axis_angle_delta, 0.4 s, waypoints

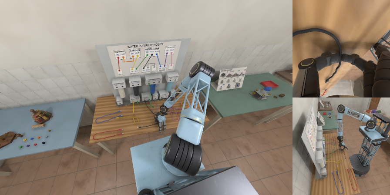R 459 -82 811, -13 26 -96, -97 -23 7, 0, tips 0 -12 157, 30 97 175, 0 9 159, -30 95 176. Base. Head -16 50. Camera 14 182 1892, 62 -18 -77, -28 -96 0

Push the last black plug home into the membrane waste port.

position: -0.7 -2.0 -0.3; rotation: 0.04 0.00 1.00 9.1; gripper: 0.0; thumb: 0.0 1.6 -1.1; index: 0.0 -0.2 0.1; middle: 0.0 -2.7 -2.0; ring: 0.0 -0.2 0.1
base: 0.0 0.0 0.0
